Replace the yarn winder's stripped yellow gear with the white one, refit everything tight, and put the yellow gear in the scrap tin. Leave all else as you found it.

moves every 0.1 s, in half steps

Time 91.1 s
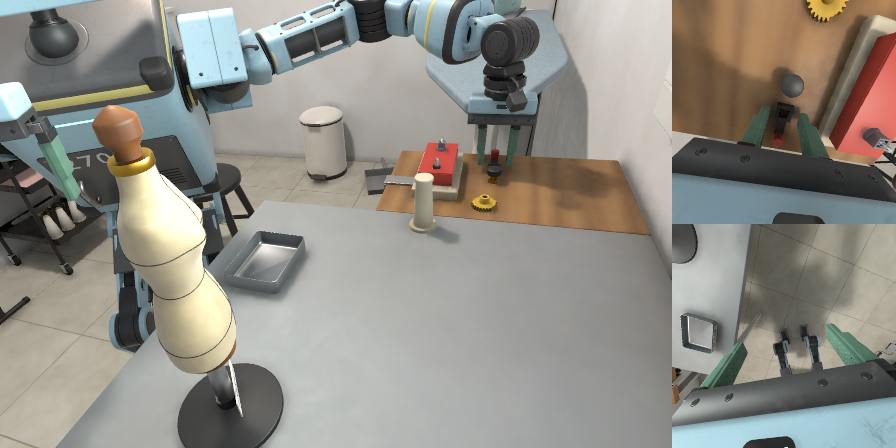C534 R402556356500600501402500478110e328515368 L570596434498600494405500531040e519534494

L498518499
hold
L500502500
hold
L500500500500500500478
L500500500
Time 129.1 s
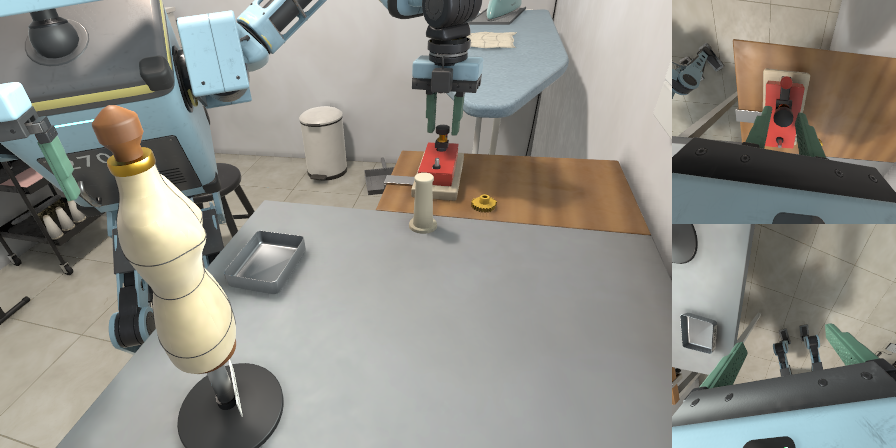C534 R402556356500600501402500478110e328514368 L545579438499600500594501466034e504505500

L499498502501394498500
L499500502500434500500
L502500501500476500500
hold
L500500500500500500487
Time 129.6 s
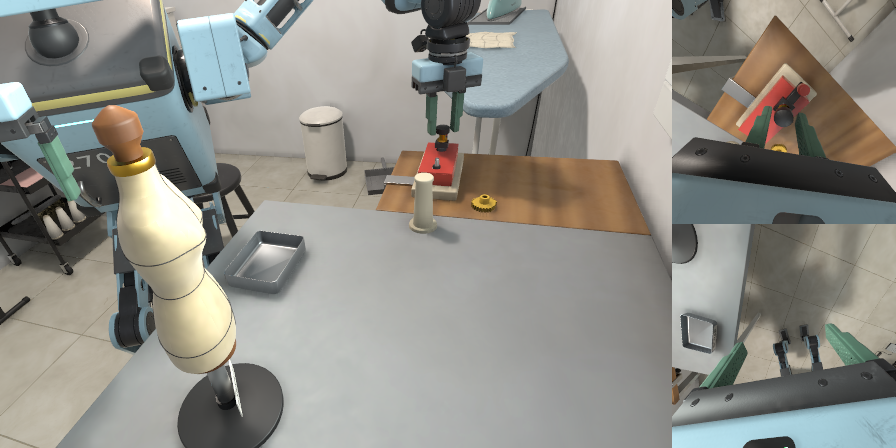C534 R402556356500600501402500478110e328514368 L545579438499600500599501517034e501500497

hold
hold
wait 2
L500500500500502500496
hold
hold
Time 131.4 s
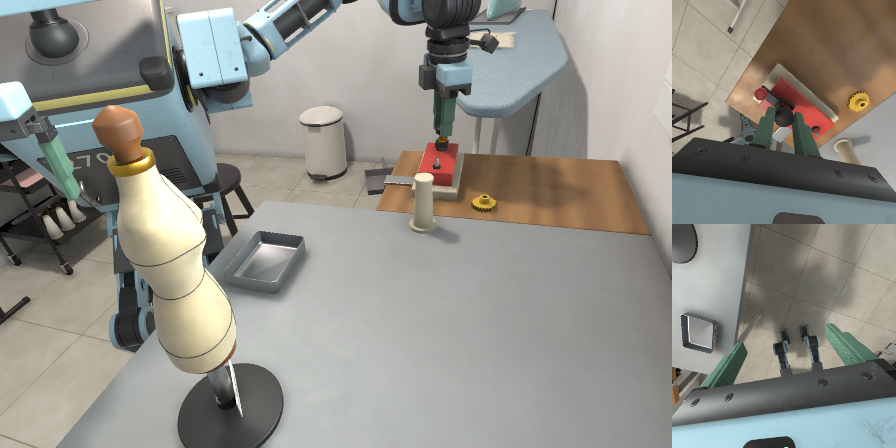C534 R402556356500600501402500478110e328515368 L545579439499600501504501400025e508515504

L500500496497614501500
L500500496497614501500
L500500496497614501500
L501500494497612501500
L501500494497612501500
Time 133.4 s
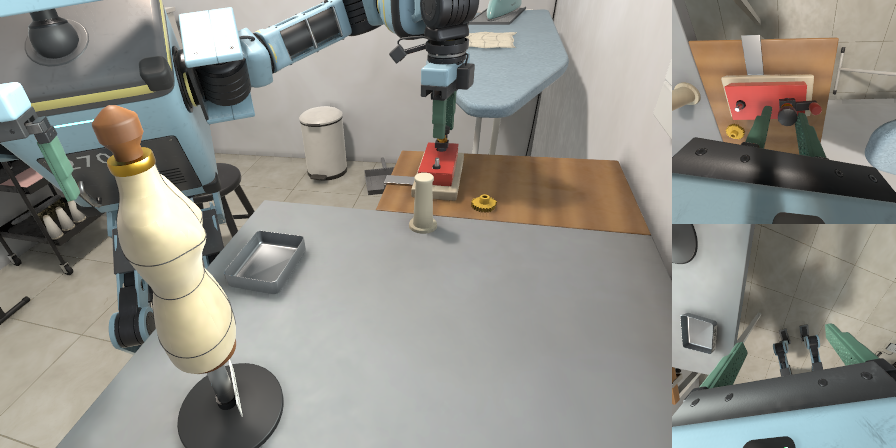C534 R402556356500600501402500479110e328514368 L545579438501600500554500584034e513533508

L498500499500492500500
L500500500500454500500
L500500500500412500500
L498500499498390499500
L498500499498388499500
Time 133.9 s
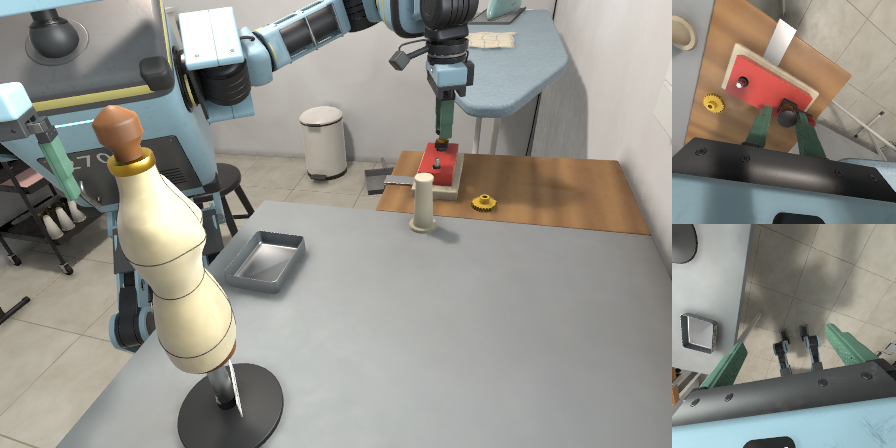C534 R402556356500600501402500478110e328515368 L545579438501600499492501600034e512531508

L500500500500388500500e498492499
L500500500500386500500
L500500500500386500500
L499500502500386500500
L501500503500388500500
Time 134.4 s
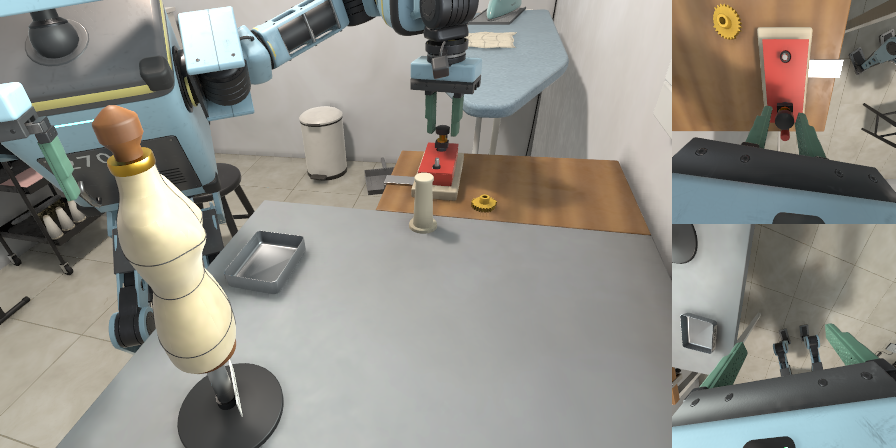C534 R402556356500600501402500478110e328515368 L545579438501600500410501543034e512528507

L500500500500388500500
L500500500500386500500e497488496
L499500502500386500500
L500500500500388500500
L500500500500388500500
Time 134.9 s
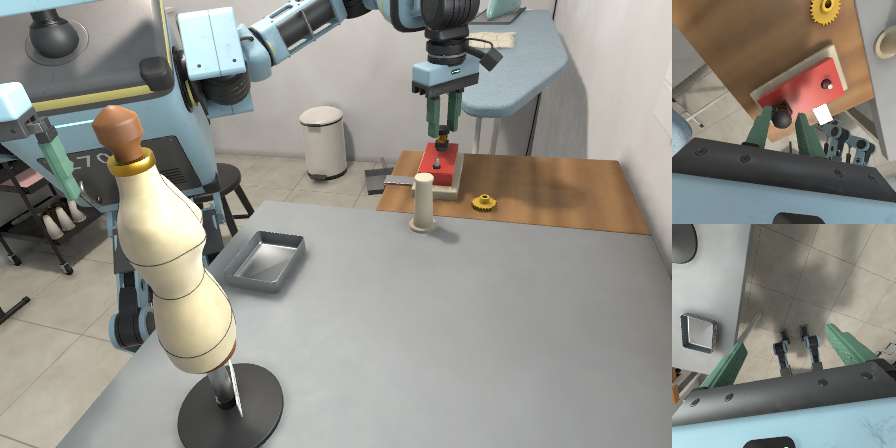C534 R402556356500600501402500478110e328515368 L545579438500600501417500444034e510523507

L501500503500388500500
L499500502500386500500
L500500500502386501500
L500500500500388500500
L500500500501388498500
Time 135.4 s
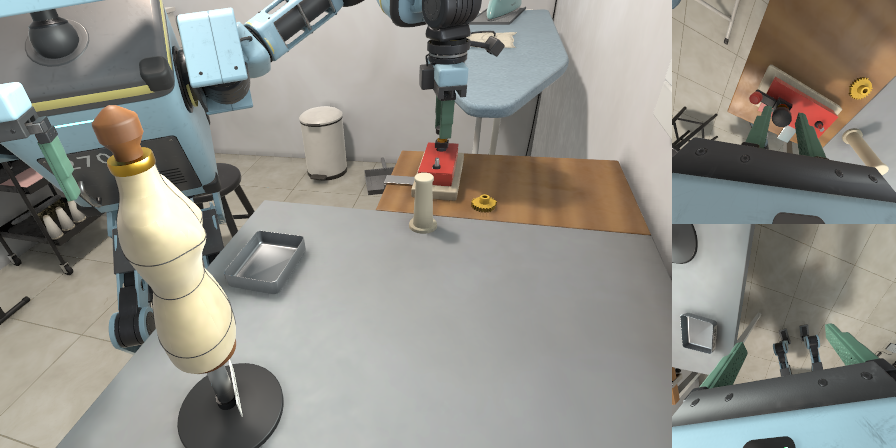C534 R402556356500600501402500478110e328515368 L545579438499600500508500400034e508517505

L499500502500386500500
L500500500500386500500
L502500501500388500500e489474490
L501500503500388500500
L499500502500386500500
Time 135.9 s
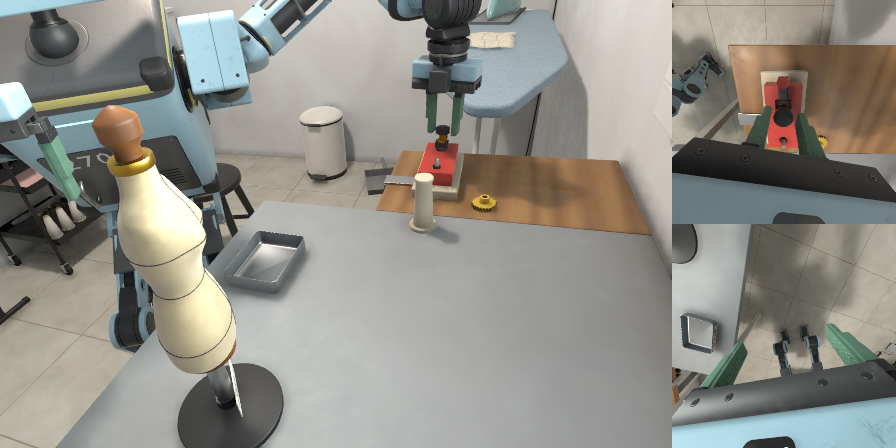C534 R402556356500600501402500478110e328515368 L545579438499600499590501457034e505509502

L499500502500388500500
L500500500501396498500
L500500500500434500500
L500500500500476500500
L502500501500496500500
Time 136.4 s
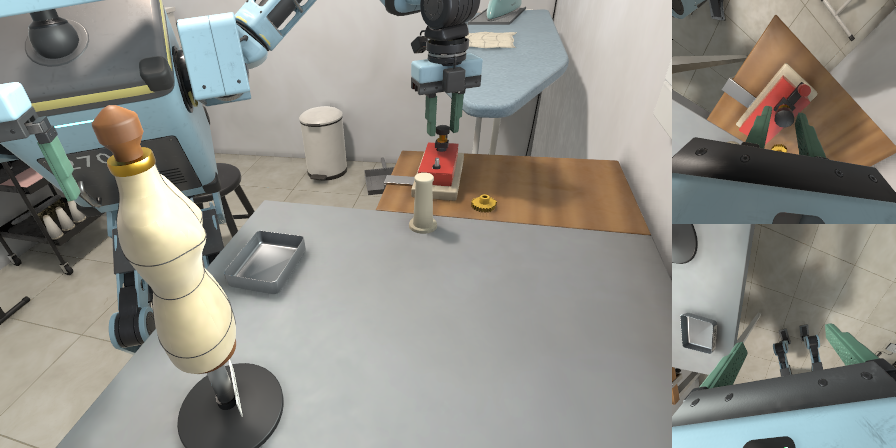C534 R402556356500600501402500478110e328515368 L545579438500600499599501517034e502502498

L500500500500500500486
hold
L500500500
hold
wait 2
L500500500500548500500
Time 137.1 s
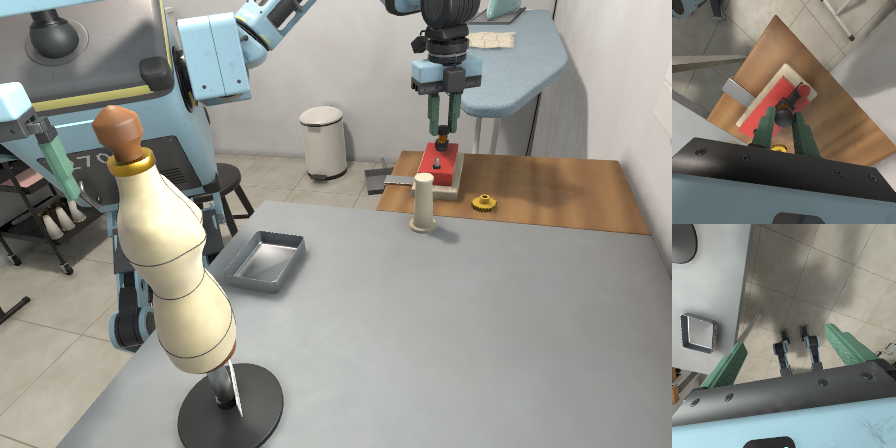C534 R402556356500600501402500478110e328515368 L545579438500600499599501517025e502502498

L500500500500594500500
L501500498500610500500
L499500497499612502500
L499500497499614502500
L499500497499614502500
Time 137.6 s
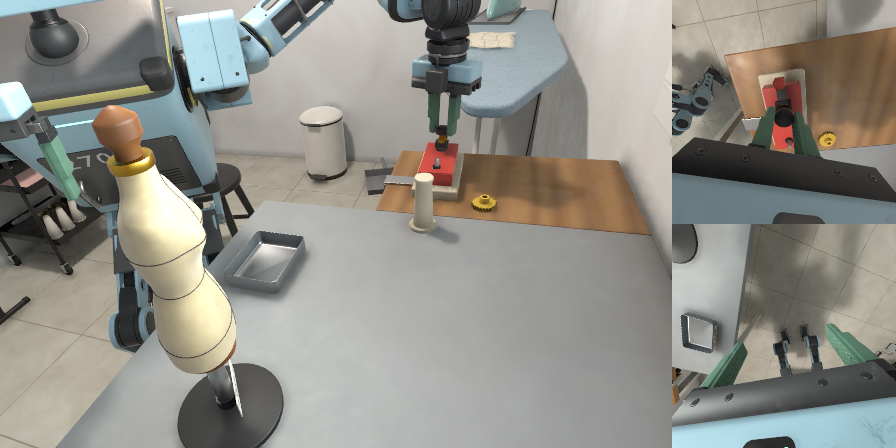C534 R402556356500600501402500478110e328515368 L545579439499600500570501428025e506511503

L499500497499612502500
L500500496499612502500
L500500496499612502500
L500500496497614501500
L500500496497614501500
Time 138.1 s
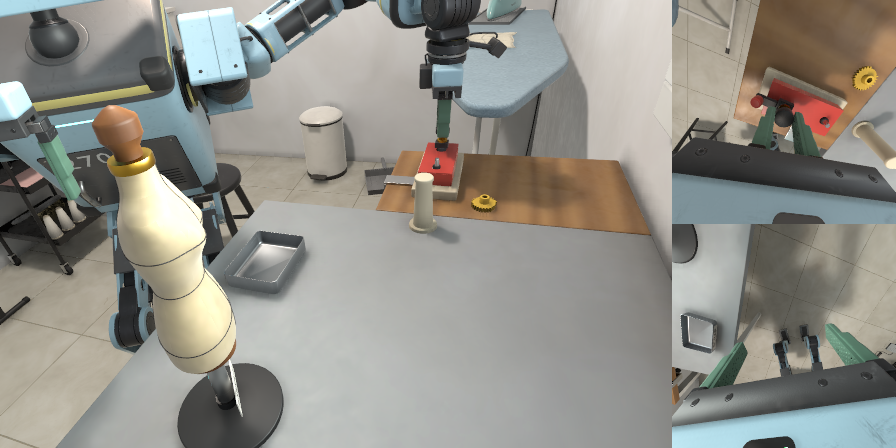C534 R402556356500600501402500478110e328515368 L545579439500600501474501404025e509519506

L501500494499614502500
L501500494499614502500
L501500494497612501500
L501500494497612501500
L499500493497614501500e506524505
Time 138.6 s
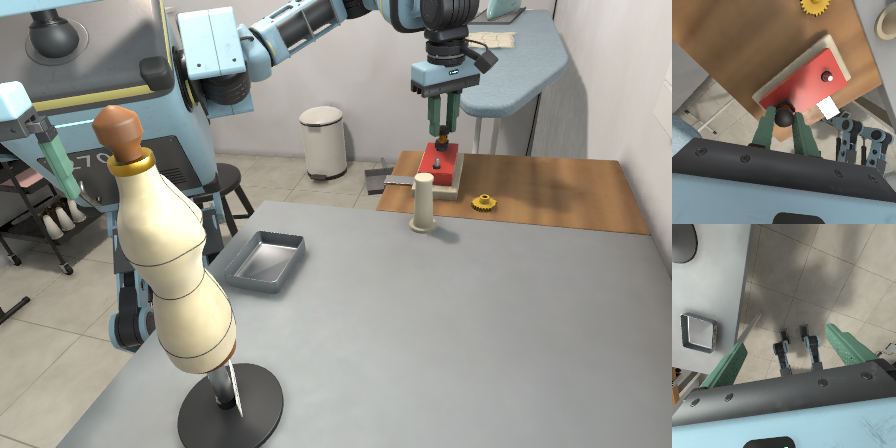C534 R402556356500600501402500478110e328515368 L545579439501600502406501465025e511524507

L500500491496614503500
L500500491496612503500
L500500491497612501500
L500500491497614501500
L500500491497614501500
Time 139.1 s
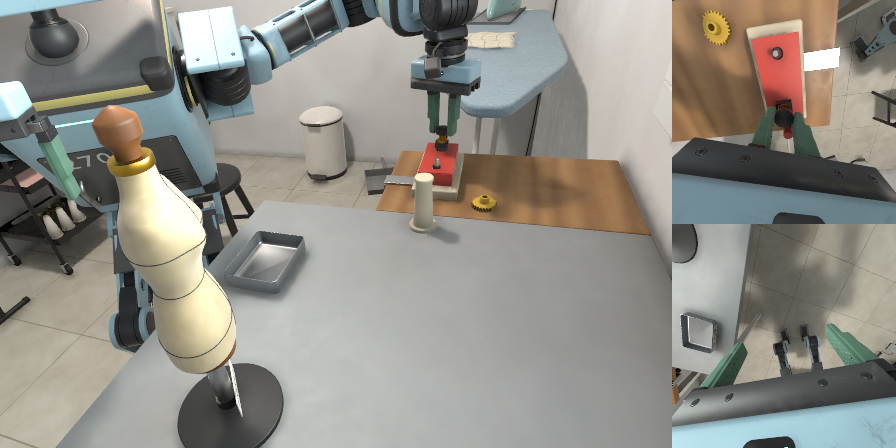C534 R402556356500600501402500478110e328515368 L545579439501600501430500571025e512529508

L500500491497614501500e506520501
L500500491499614502500e507522499
L500498491499614502500e505516498
L500498491497612501500e503510499
L500498491497606501510e503510499
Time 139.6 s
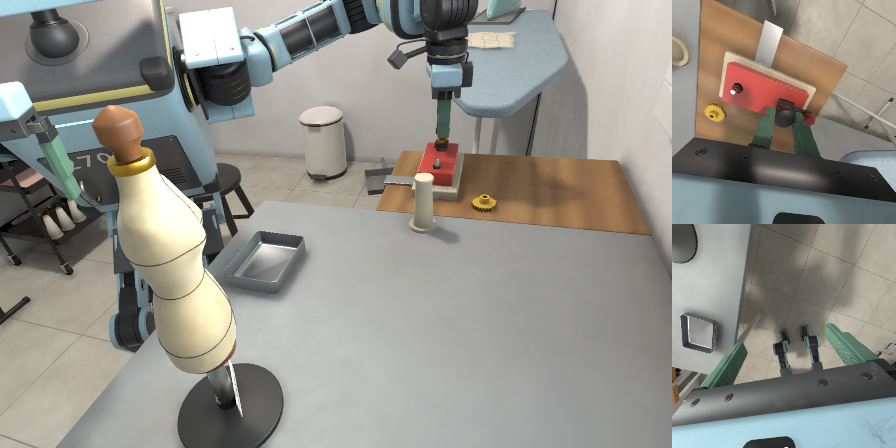C534 R402556356500600501402500478110e328515368 L545579440501600500526499596025e513532508

L500498491497568501509e504508497
Le503506499
hold
L498502499500492500500
L498502499500454500500
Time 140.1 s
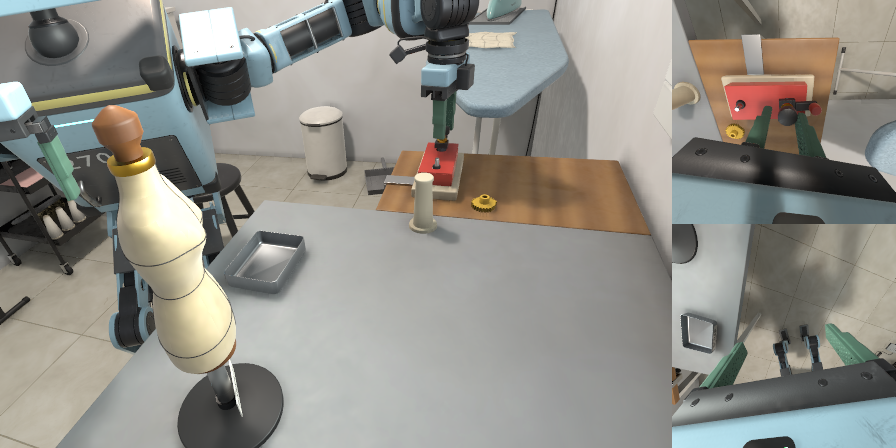C534 R402556356500600501402500478110e328514368 L545579438501600499552500585034e513534508

L500500500500412500500
L497500501500392500500
L498500499500386500500
L500500500500386500500
L500500500498388499500
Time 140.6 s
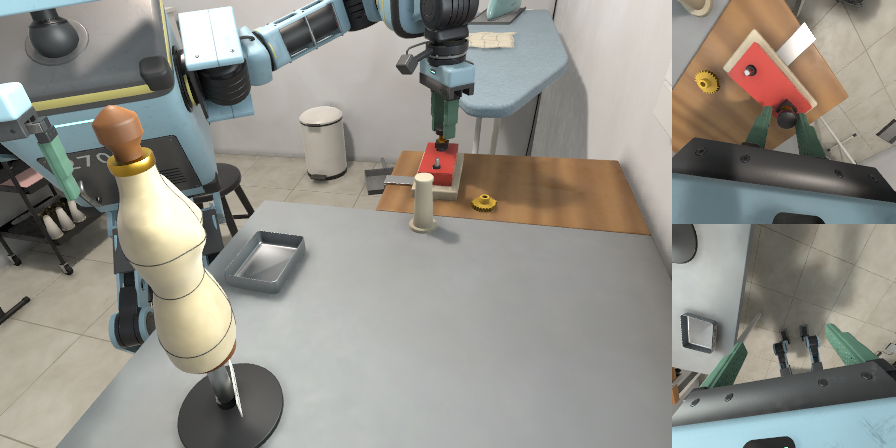C534 R402556356500600501402500478110e328514368 L545579438501600500462500592034e512530508

L500500500500388500500e497492501
L499500502500388500500
L500500500500388500500
L499500502501388498500
L500500500500386500500
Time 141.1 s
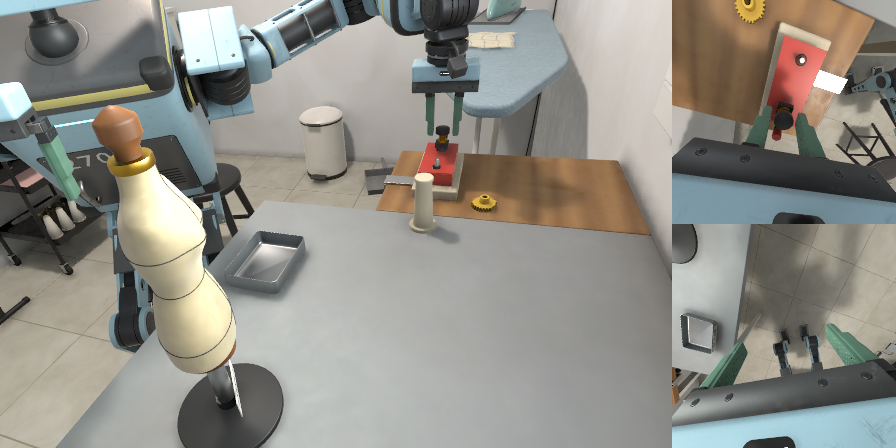C534 R402556356500600501402500478110e328514368 L545579438501600500401501514034e511526507

L501500503500386500500
L502500501500388500500
L500500500500388500500e497488496
L500500500500388500500
L499500502500388500500
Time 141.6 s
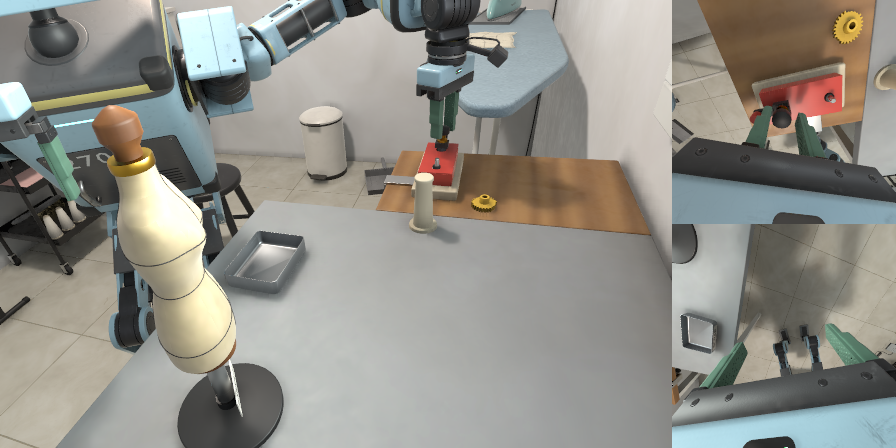C534 R402556356500600501402500478110e328514368 L545579438500600501438501422034e510522506

L499500502500388500500
L500500500500388500500
L500500500500386500500
L500500500500388500500
L499500502500388500500
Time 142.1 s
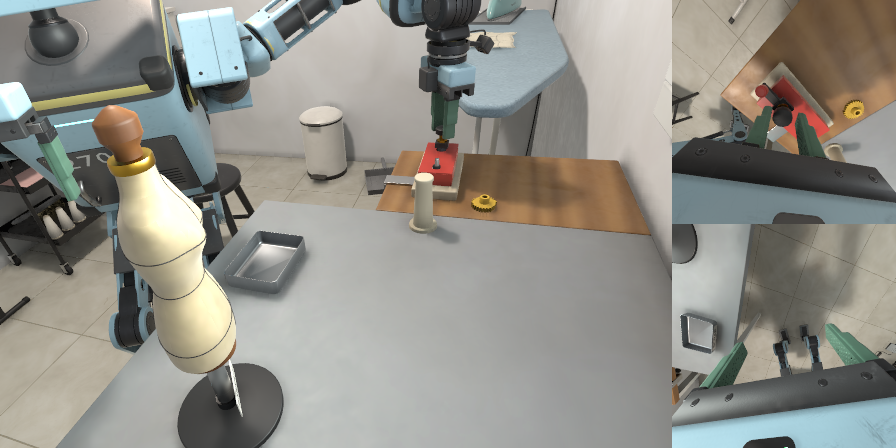C534 R402556356500600501402500478110e328514368 L545579438499600500537500407034e508515505

L499500502500388500500
L502500501500388500500
L502500501500388500500
L502500501500388500500
L499500502502394501500
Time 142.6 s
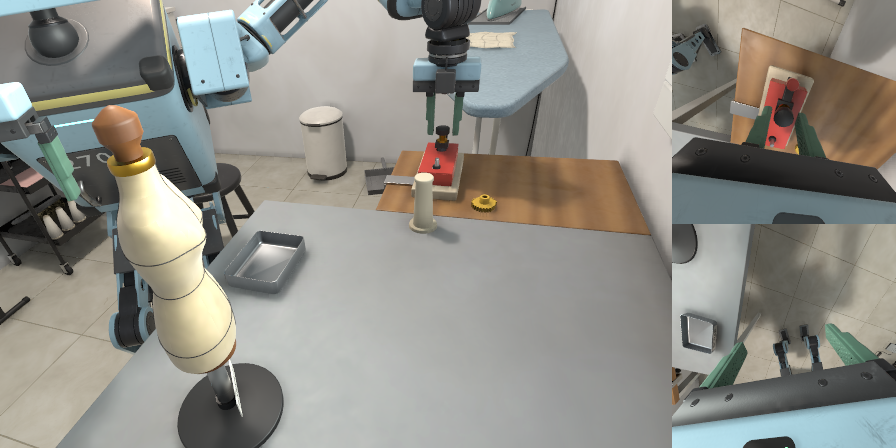C534 R402556356500600501402500478110e328514368 L545579438499600499599501484034e504506501

L500500500502434501500
L500500500501476498500
hold
L499500502500500500481
hold
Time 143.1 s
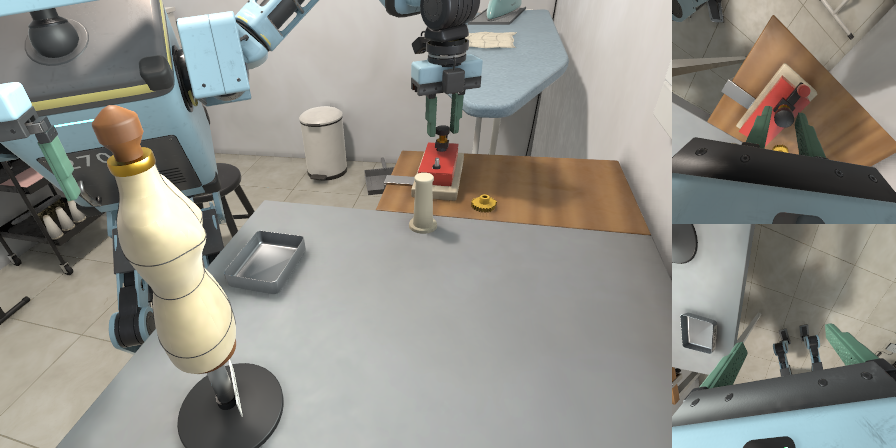C534 R402556356500600501402500478110e328514368 L545579438500600499599500514027e502503499

hold
hold
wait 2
L501500498500544500500
L501500498500588500500
L499500497497606501500
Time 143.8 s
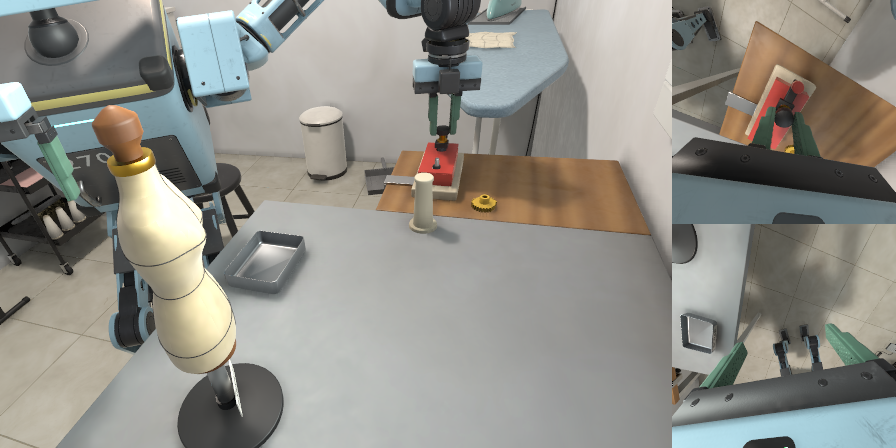C534 R402556356500600501402500478110e328514368 L545579439499600500599500483025e504506501

L499500497497608501500
L499500497499608502500
L499500497499608502500
L499500497499608502500
L500500496499608502500
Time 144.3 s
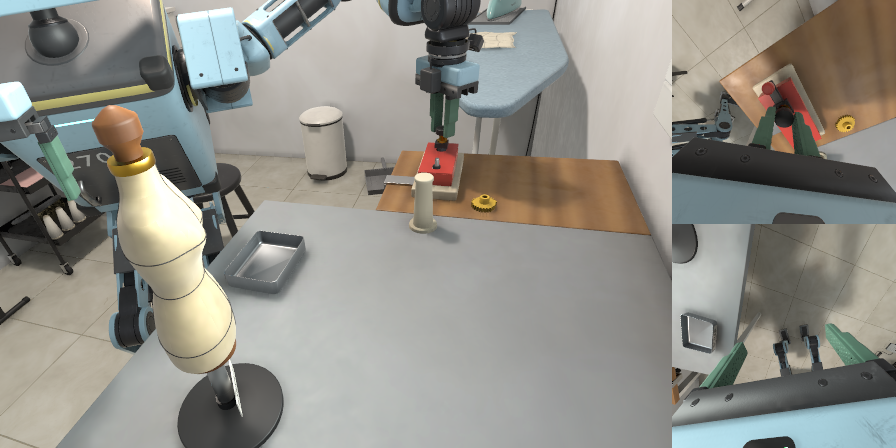C534 R402556356500600501402500478110e328514368 L545579439500600501540501408025e507515505

L500500496499608502500
L500500496499606502500
L500500496499608502500
L500500496499608502500
L501500494499608502500
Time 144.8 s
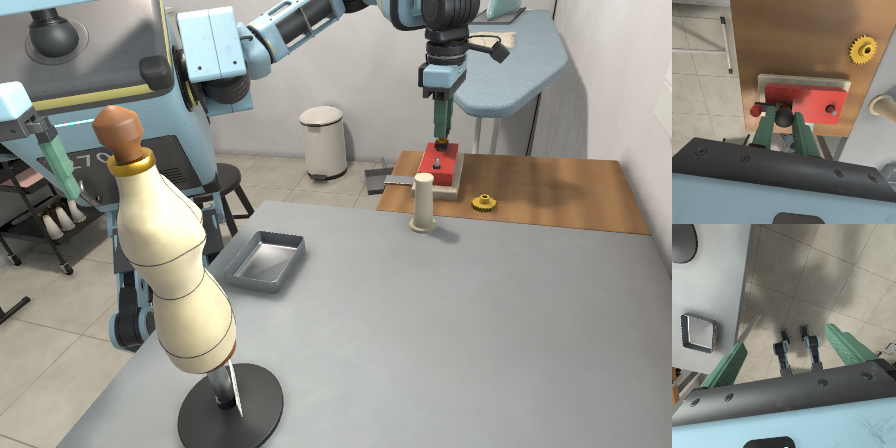C534 R402556356500600501402500478110e328514368 L545579439500600501445501417025e510521506

L501500494499608502500e510528503
L501500494497608501500
L501500494497608501500
L499500493497608501500
L500500491497608501500
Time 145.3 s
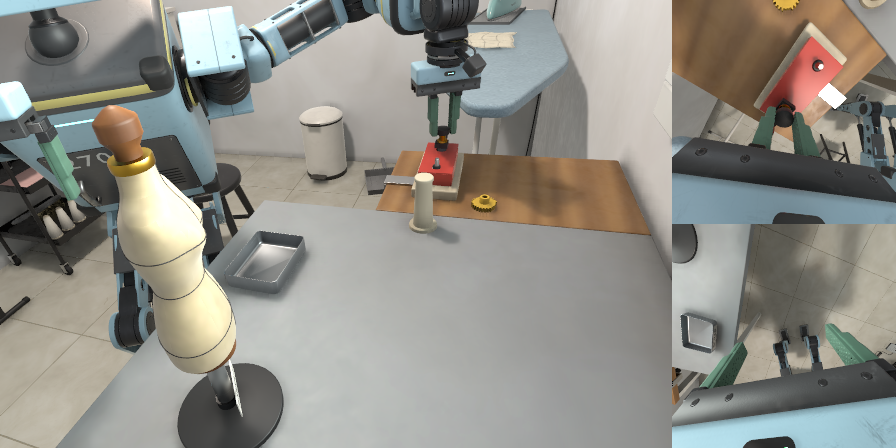C534 R402556356500600501402500478110e328514368 L545580439501600502400501501025e511526507

L500500491499606502500
L500500491498608504500e506522501
L500500491498608504500e506522501
L500500491497608501500e504516500
L500500491497608501500e504514500
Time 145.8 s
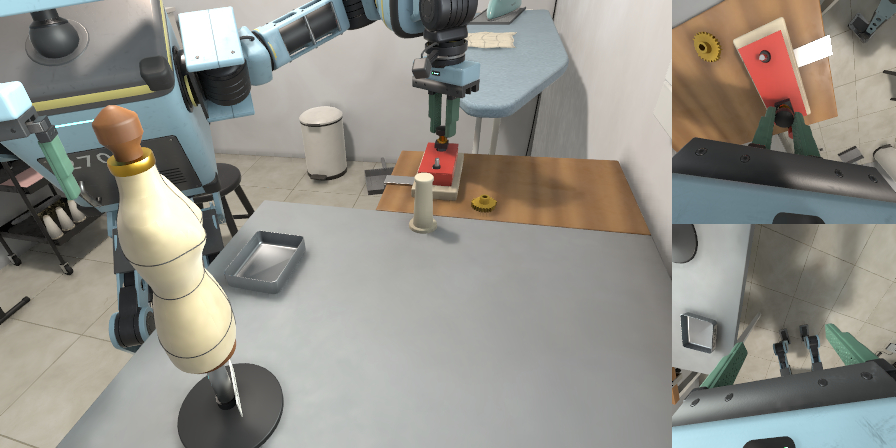C534 R402556356500600500402500478110e328515368 L545580440502600501446500584025e512530508

L500500491499600502500e505514498
L500500491499564502500
hold
L500500491497504501500
hold
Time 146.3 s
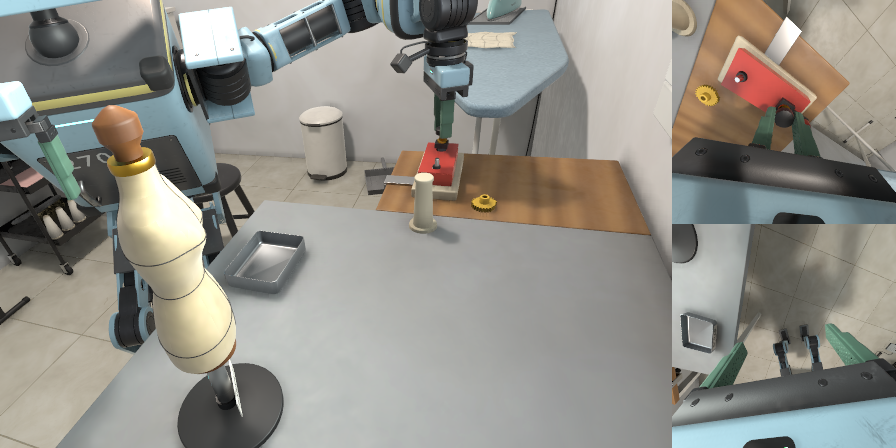C534 R402556356500600500402500478110e328515368 L545580440501600500491500600025e512532508

hold
L500500491497524501500
L500500491499548502500
L500498491499558502500
L500498491497556501500
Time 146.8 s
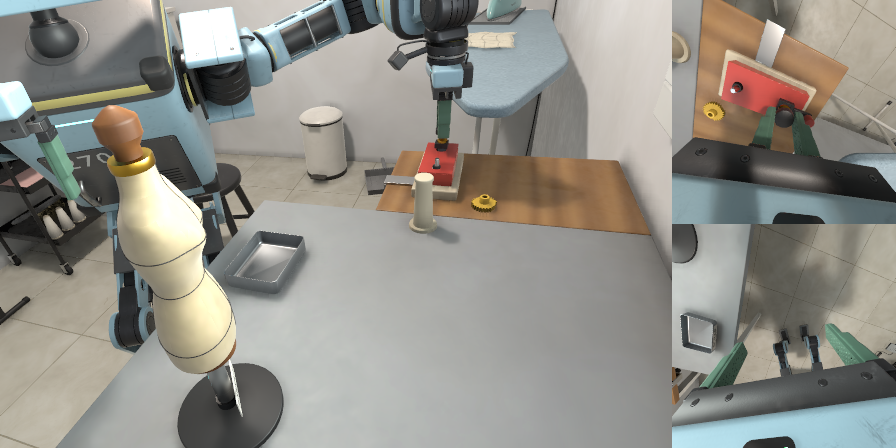C534 R402556356500600501402500478110e328515368 L545580440501600500519500598025e513532508

L500498491497536501500
hold
hold
L500498491498526499500
L498498490497550501500
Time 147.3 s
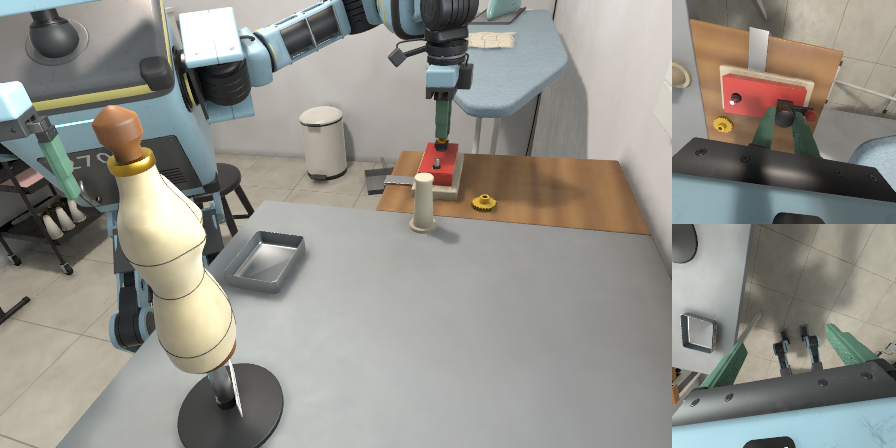C534 R402556356500600501402500478110e328515368 L545580440500600500541499591025e513533508

L498498490497560501500
L498498490497558501510e504510497
L500498491497538501500e504510497
Le503506499
hold
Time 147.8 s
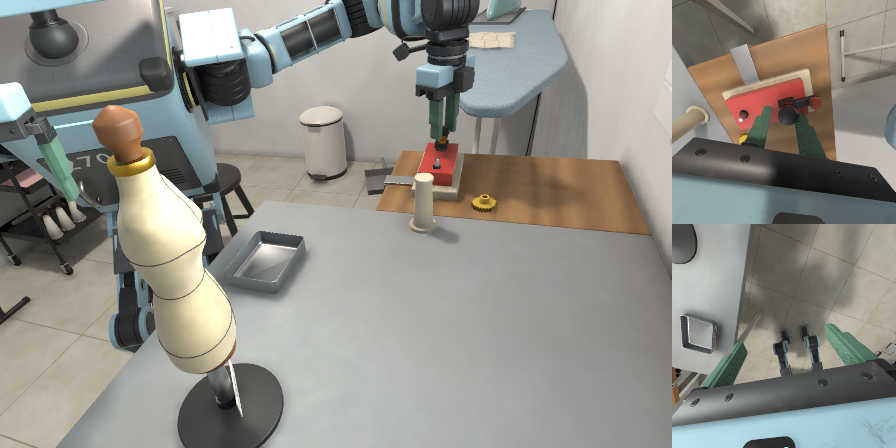C534 R402556356500600501402500479110e328514368 L545580438500600499572500569035e513534508

L499500502500492500500
L500502500500454500500
L500500500500414500500
L500500500500394500500
L500500500500390500500
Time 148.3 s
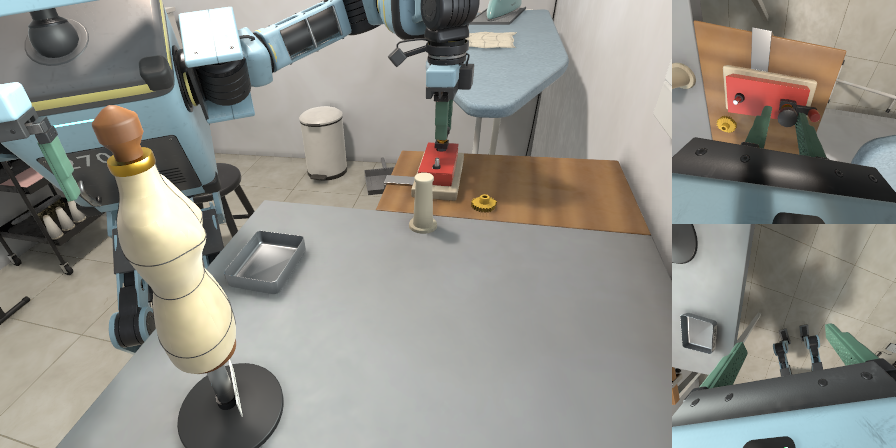C534 R402556356500600501402500478110e328514368 L545580438500600499528500596035e513532508

L500500500501388498500e497494501
L500500500501388498500
L500500500500390500500
L499500502500398500500
L500500500500436500500
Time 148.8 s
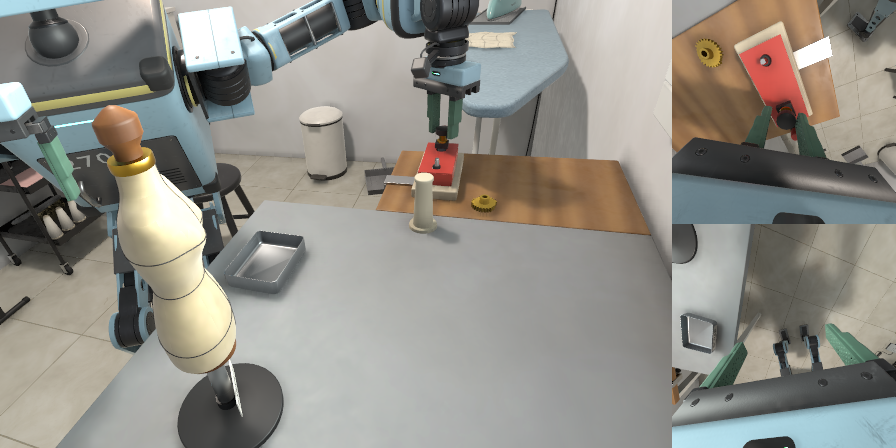C534 R402556356500600501402500478110e328515368 L545580438501600500434500575035e512530508

L500500500500476500500
hold
L500500500500500500480
hold
hold
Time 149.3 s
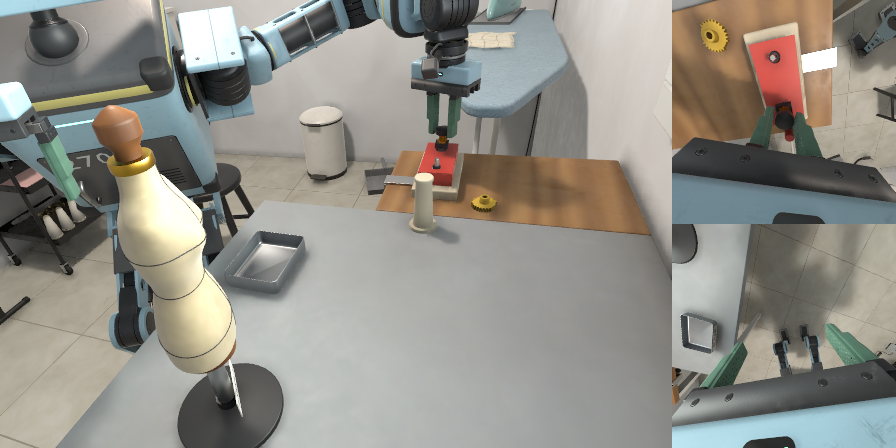C534 R402556356500600501402500478110e328515368 L545580439500600501426500567025e512529508

hold
hold
hold
L504500497498528499500
L504500497498550499500
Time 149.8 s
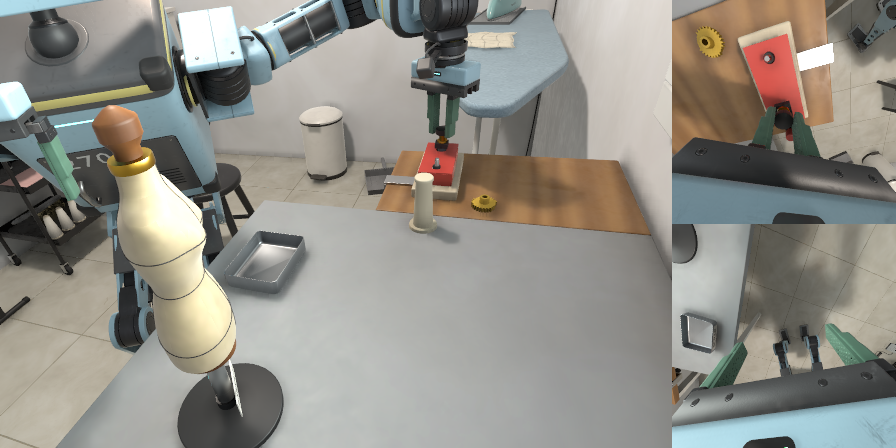C534 R402556356500600501402500478110e328515368 L545580439500600501435500576025e512529508

L504500495498538499500
hold
hold
L504500495498540499500
L504500495498580499500
